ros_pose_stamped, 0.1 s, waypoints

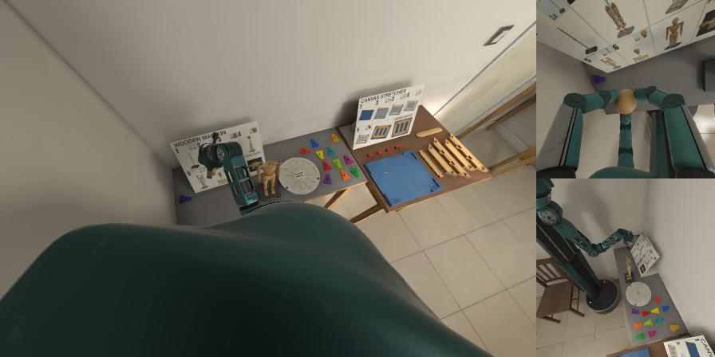R 362 386 1031, -2 29 -96, -21 -94 -28, 27, tips 0 -22 152, 19 11 152, -19 11 152. Base. Head 21 64. Camera 89 23 1704, 42 16 -90, 35 -94 0
pose: {position: {x: 0.3616, y: 0.3861, z: 1.0306}, orientation: {x: -0.984, y: 0.101, z: 0.027, w: 0.146}}
gripper: {position: 0.0274}
thumb: {thumb_x: 0.0000, thumb_y: -0.0219, thumb_z: 0.1518}
index: {index_x: 0.0189, index_y: 0.0109, index_z: 0.1519}
middle: {middle_x: -0.0194, middle_y: 0.0112, middle_z: 0.1519}
base: {forward: 0.0000, left: 0.0000, turn_left: 0.000}
head: {pan: 0.359, tilt: 1.108}

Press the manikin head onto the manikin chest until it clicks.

pose: {position: {x: 0.3956, y: 0.3241, z: 1.0906}, orientation: {x: -0.983, y: 0.103, z: 0.034, w: 0.151}}
gripper: {position: 0.0135}
thumb: {thumb_x: 0.0000, thumb_y: 0.0007, thumb_z: 0.1394}
index: {index_x: -0.0090, index_y: -0.0050, index_z: 0.1340}
middle: {middle_x: 0.0084, middle_y: -0.0057, middle_z: 0.1331}
head: {pan: 0.368, tilt: 1.108}
